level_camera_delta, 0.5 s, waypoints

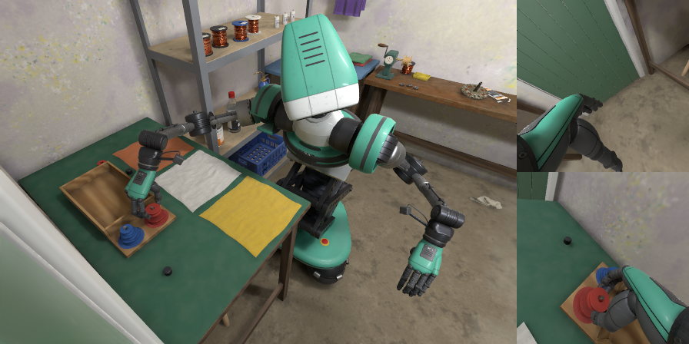R -348 644 524, -1 100 0, -42 0 -91, 39, tips 15 19 124, 24 73 125, 6 72 125, -10 43 56, -22 42 51. L 464 804 383, 0 100 0, 59 0 81, 96, tips 15 12 123, 21 -106 124, 4 -106 125, -13 -107 122, -28 -104 102. Base. Camera 1488, -1 68 73, 100 1 0

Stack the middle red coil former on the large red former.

R500511500500500500485t501519496i499489498m500491498r500500500l500500500 L500500500 B500500500
